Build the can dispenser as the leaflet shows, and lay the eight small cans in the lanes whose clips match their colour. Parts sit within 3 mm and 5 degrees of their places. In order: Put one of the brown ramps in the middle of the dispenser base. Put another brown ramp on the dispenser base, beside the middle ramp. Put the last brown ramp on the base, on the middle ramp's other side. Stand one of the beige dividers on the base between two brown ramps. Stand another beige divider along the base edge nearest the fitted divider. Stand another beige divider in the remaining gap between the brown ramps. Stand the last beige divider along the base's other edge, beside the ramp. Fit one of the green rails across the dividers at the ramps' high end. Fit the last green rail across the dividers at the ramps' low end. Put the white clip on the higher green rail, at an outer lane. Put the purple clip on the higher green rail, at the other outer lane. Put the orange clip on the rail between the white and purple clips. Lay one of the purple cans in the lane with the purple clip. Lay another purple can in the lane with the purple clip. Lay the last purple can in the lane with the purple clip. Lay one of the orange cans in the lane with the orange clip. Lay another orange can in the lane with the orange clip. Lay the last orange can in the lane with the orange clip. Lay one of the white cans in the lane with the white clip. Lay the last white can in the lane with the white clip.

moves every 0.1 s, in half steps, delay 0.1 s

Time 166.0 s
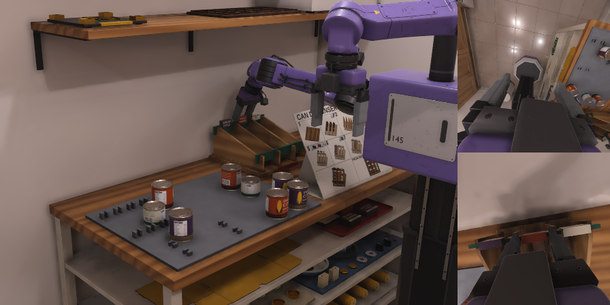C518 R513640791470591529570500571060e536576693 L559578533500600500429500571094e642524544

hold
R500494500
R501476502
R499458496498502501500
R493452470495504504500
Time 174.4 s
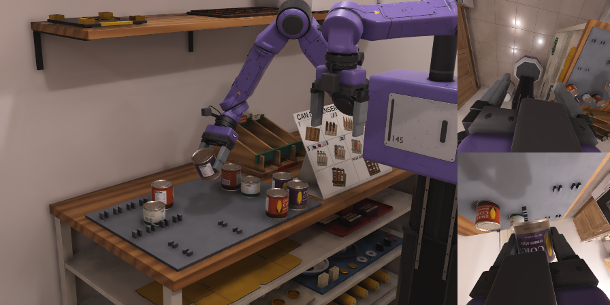C518 R486638640464577447579495439067e545529639 L559578533500600500429500571094e642524544

R561506655540504467500e483524473
R561504655540504467500e472532476
R561504655540504467500e465540483
R561502655540504467500e461544491
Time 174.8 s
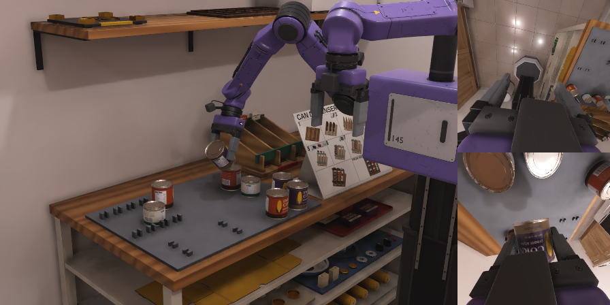C518 R496640666480592467577494436067e543532634 L559578533500600500429500571094e642524544

R561502655541504468500e457550499
R561498655540502470500e455554506
R561498655538502471500e453558516
R561498655537504472500e452562527
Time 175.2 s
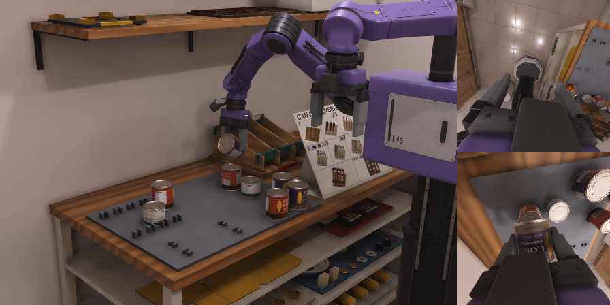C518 R506640693498599489574494433067e536540634 L559578533500600500429500571094e642524544

R561496655536504475500
R560494653535502476500
R560494650532502479500
R558496644527502480500e470558564
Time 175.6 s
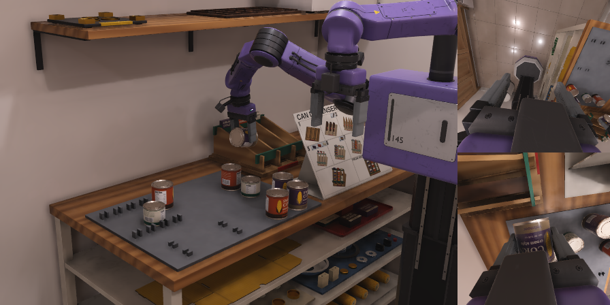C518 R516640719513599509572497431067e528550640 L559578533500600500429500571094e642524544

R550500625521502485500e477554563
R540506602517500489500
R528516568513500494500
R518522540510500497500
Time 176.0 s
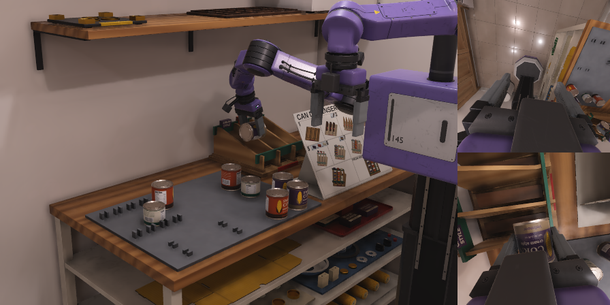C518 R525641741523595521571499430067e524559652 L559578533500600500429500571094e642524544

R508518519506500498500
hold
hold
hold
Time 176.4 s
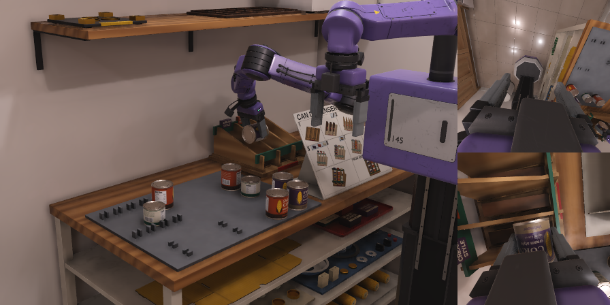C518 R527644747525593525571500430067e523562655 L559578533500600500429500571094e642524544

R506500498
R507504496
R507524496
R504548499
R502570499
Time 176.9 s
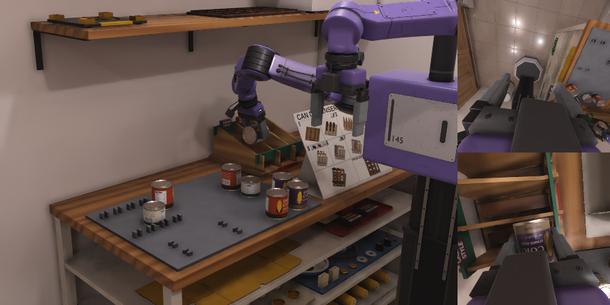C518 R528645747525593526571500430067e523563655 L559578533500600500429500571094e642524544

R500578500
R500568500
R502550499
R502526499
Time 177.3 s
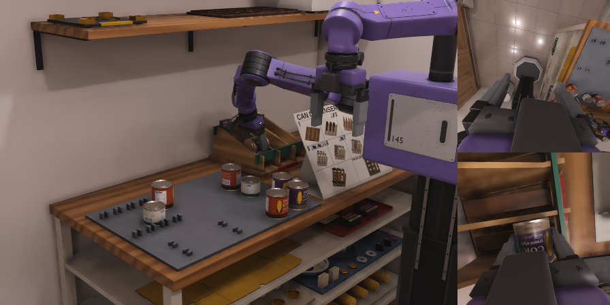C518 R528658747525593525571500430067e522568659 L559578533500600500429500571094e642524544

R500510497500498500510
R500500497500500500506
hold
hold
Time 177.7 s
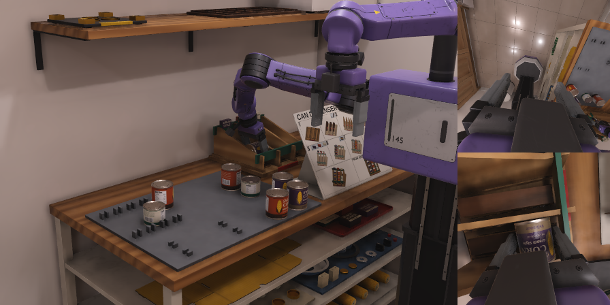C518 R528662747525593526572500430073e522569660 L559578533500600500429500571094e642524544

hold
hold
R500492500
R500470500
R501446502e500484482
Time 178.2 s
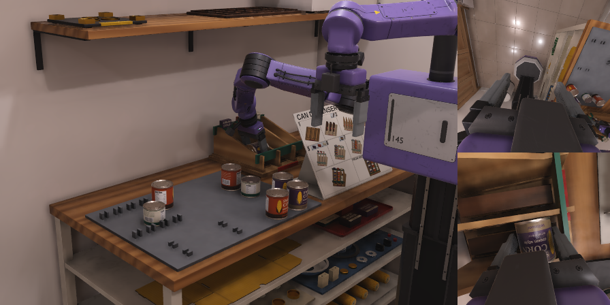C518 R528661746525593525571500430073e522569660 L559578533500600500429500571094e642524544

R503424503
R504416502
R496422493
R484438477
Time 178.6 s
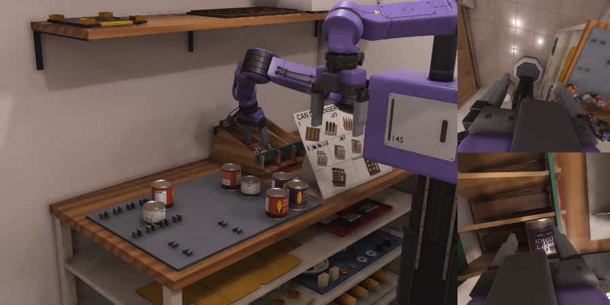C518 R528649747525593526571500430073e523565656 L559578533500600500429500571094e642524544

R458462446499498498500
R435482416493496495506
R421496386475486489500e504484452
R422500372453474482500e508478485
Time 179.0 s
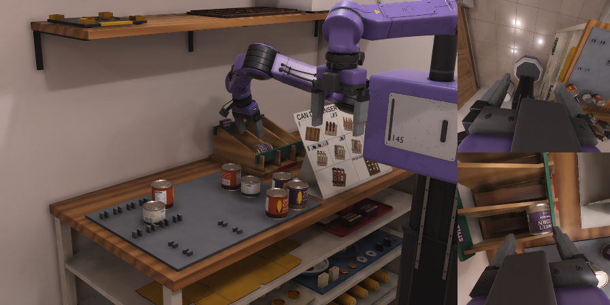C518 R520642737526594524572498431079e523561649 L559578533500600500429500571094e642524544

R433500373437464480500e511470519
R450500383428460482500e513468547
R468498396424462487500e516470562
R482498403423462491500e516476572
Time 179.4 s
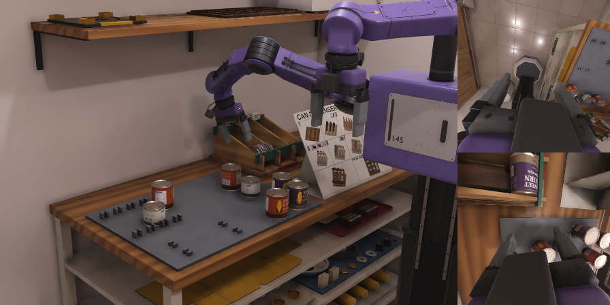C518 R509642715534594496583468453079e525556648 L559578533500600500429500571094e642524544

R496496407422464497500e517480574
R505494412422464503500e520484574
R519494417421468508500e522488573
R528492422419470513500e523492572
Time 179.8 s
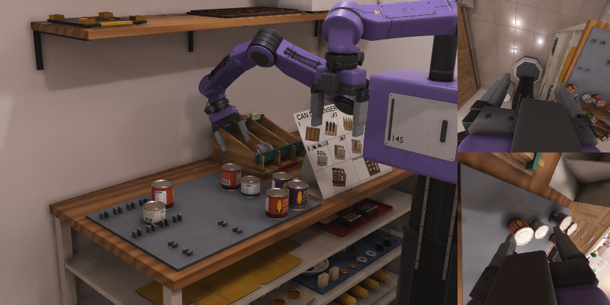C518 R508641700540584464588454491079e528552660 L559578533500600500429500571094e642523544

R543492423418472517500
R554490424419476521500
R572490424420480525500
R588488424421484527500e518498537
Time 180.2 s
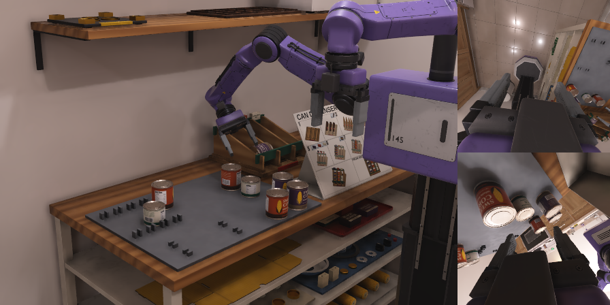C518 R516640686541564435591467525079e532550671 L559578533500600500429500571094e642524544

R609490425425488529500e510500518
R623490429435492528500e504498505
R621496439459498519500
R605504451481500508500
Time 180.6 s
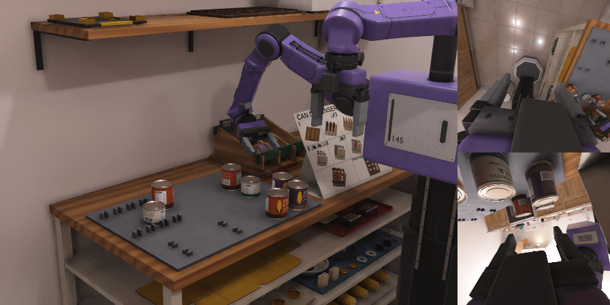C518 R534638674538539416592497540079e534549675 L559578533500600500429500571094e642524544

R575520469497500500500
R549536480
R521548491
R506548498
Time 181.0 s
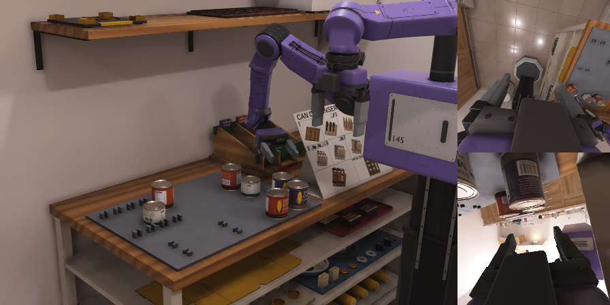C518 R547642668537536414592500539079e534549673 L559578533500600500429500571094e642524544

R498532501
hold
hold
R503500497
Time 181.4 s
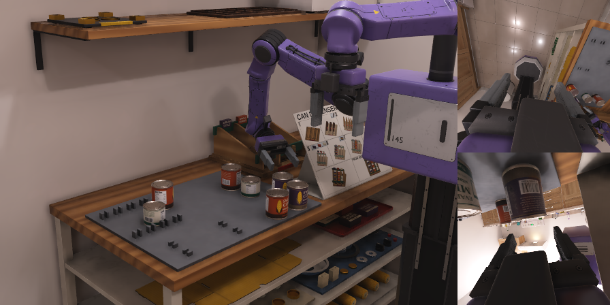C518 R547647668537536414592499540079e532554676 L559578533500600500429500571094e642524544

R502500499
hold
hold
hold
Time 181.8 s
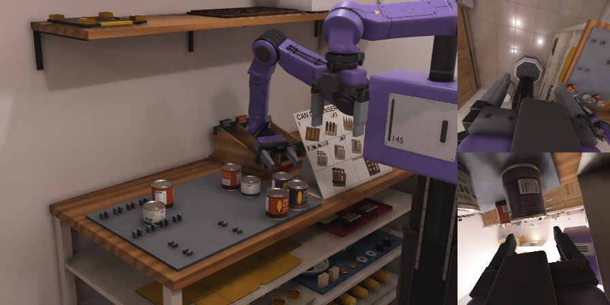C518 R547647668537536414592499540079e532554676 L559578533500600500429500571094e642524544

R500502500
hold
hold
hold
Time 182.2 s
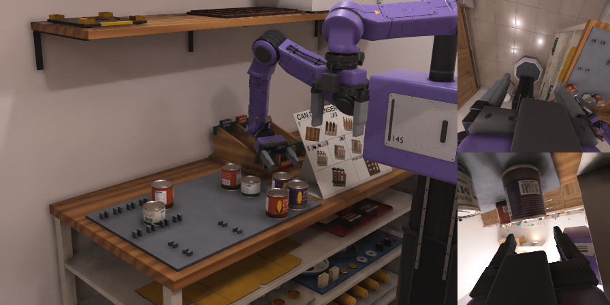C518 R547647668537536414592499540079e532554676 L559578533500600500429500571094e642524544

R500524503498500501500
R500550503
R500574503
R498580501501500502500
R500570500
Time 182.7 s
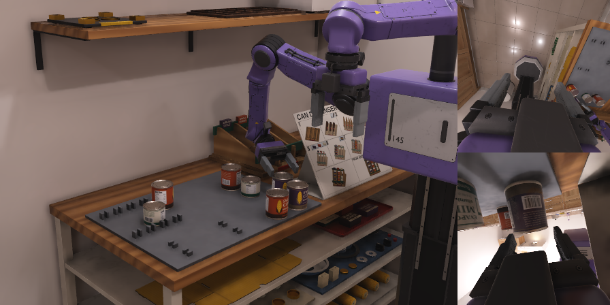C518 R547654669537535414592500540079e532559680 L559578533500600500429500571094e642524544

R500554500501500502500
R502530499
hold
hold
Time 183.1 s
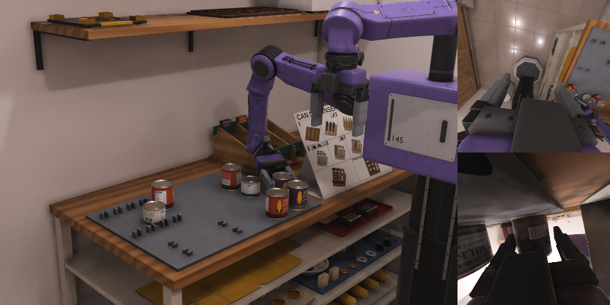C518 R547665669537535414592501540079e532567685 L559578533500600500429500571094e642524544

hold
hold
R500500500500500500460
R500500500500500500460
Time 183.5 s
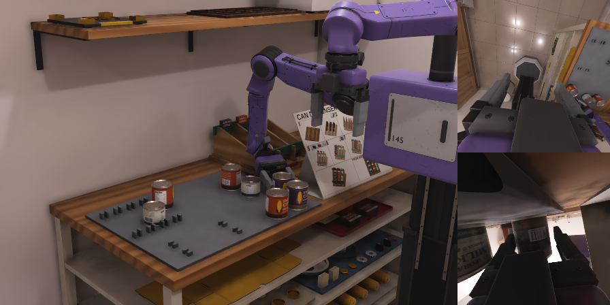C518 R547665669537536414592501540079e532567685 L559578533500600500429500571094e642524544

R500500500500500500460
R500500500500500500490
R500500500500500500490
R500500500500500500490
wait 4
R500474500
R500444500
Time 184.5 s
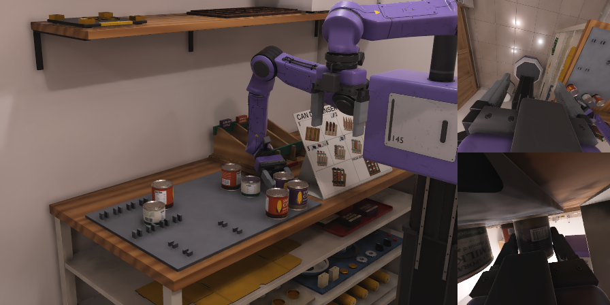C518 R547665669537536414592500540067e532567685 L559578533500600500429500571094e642524544

R502404499498500501500
R503380497
R501376502505500496500
R491388510516500492500e514418429
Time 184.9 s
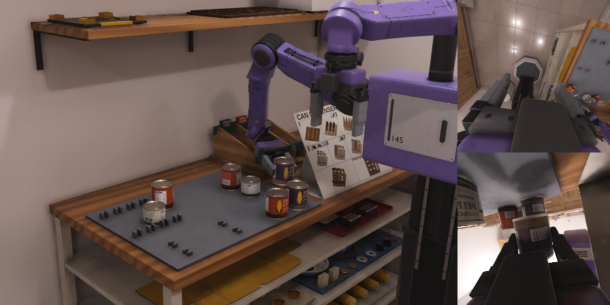C518 R547649669537537414592501540067e532557678 L559578533500600500429500571094e642524544

R463412534531504484500
R432434556544506481500
R408460577557510478500
R400478589567514478500
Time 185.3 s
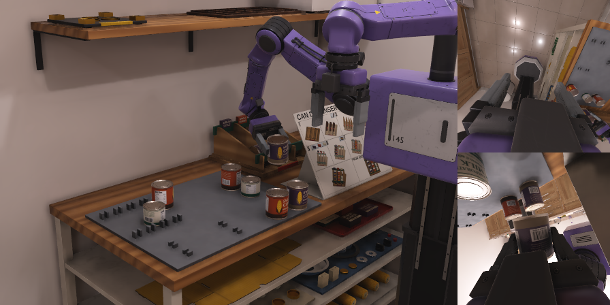C518 R539634675538550422592485536067e534544666 L559578533500600500429500571094e642524544

R405494595574520480500e481512459
R413502596575524484500e475524458
R426508598575528487500e473532458
R436508598575530490500
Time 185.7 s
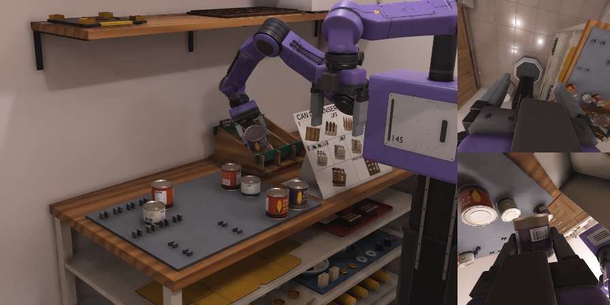C518 R523633691538574445592463513067e532544659 L559578533500600500429500571094e642524544

R448508603576532494500
R456506607575534500500
R467504613573536504500
R475502620573538510500e477546472
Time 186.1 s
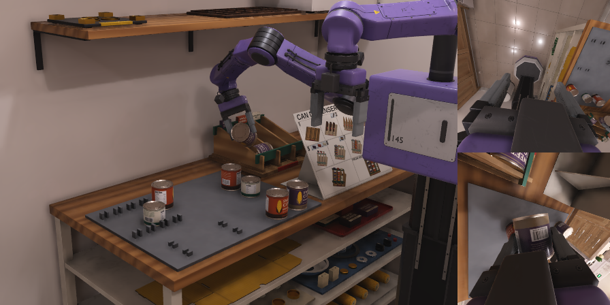C518 R514634709533591475589461478067e528550653 L559578533500600500429500571094e642524544

R486502626571538514500e476552478
R495500634571538516500
R507498645566538520500
R513498650562536524500
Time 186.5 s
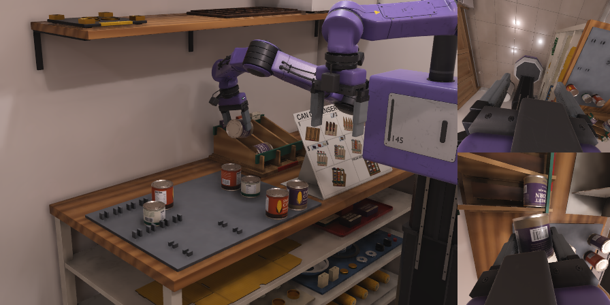C518 R511635731524597508582484445067e524558650 L559578533500600500429500571094e642524544

R519502638550528523500
R521510613538520518500e491540533
R517518577526514512500
R511524548518510509500
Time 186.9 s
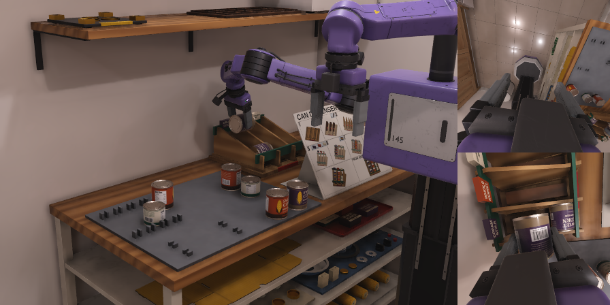C518 R513636753515594532572511432067e522565655 L559578533500600500429500571094e642524544

R506518523
hold
hold
hold
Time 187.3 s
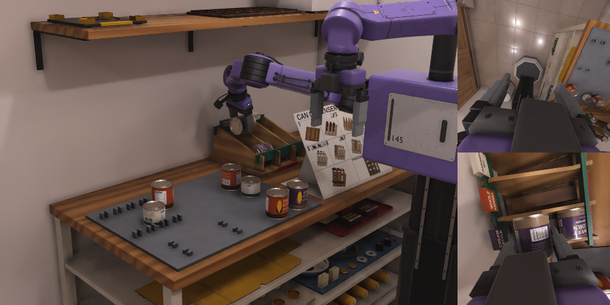C518 R514639758514592536570517430067e522569657 L559578533500600500429500571094e642523544

hold
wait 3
R503498497
hold
hold
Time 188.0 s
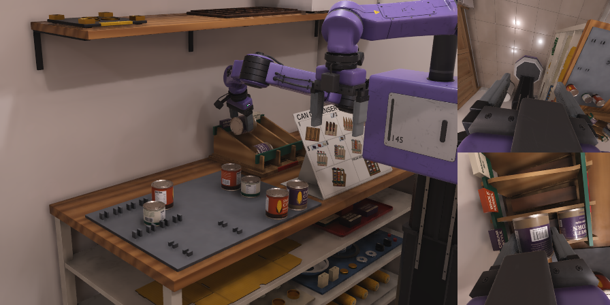C518 R514639758514592536570517430067e522569657 L559578533500600500429500571094e642524544

hold
R500498497502500499500
R500502497
R500518497504498499500
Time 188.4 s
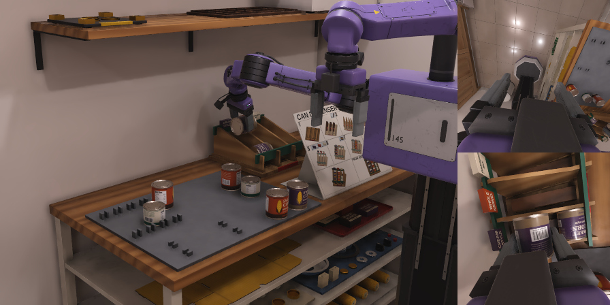C518 R514639757514592537570517430067e522569657 L559578533500600500429500571094e642523544

R502538499
R500556500
R500566500500500500500
R500568500
